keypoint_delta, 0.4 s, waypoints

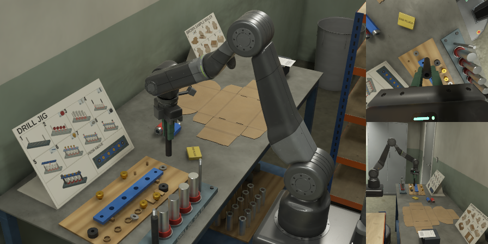R -51 956 1464, 0 100 0, 52 0 -85, 20. Base. Camera 1147, 0 53 85, 100 0 0

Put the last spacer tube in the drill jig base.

R604435408507501489496500509 B500500500
